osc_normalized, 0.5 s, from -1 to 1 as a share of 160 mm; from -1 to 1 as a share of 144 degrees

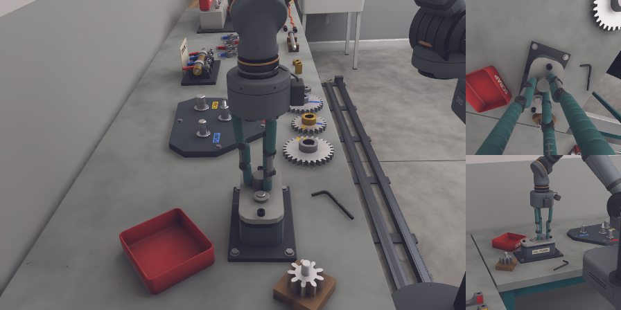R 567 150 91, 0 0 -100, -50 -86 0, 31. Camera 569 751 520, 6 -84 -54, -100 -4 -5

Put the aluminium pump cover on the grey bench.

[0.000, -0.003, 0.133, 0.000, 0.000, -0.003, 0.99]
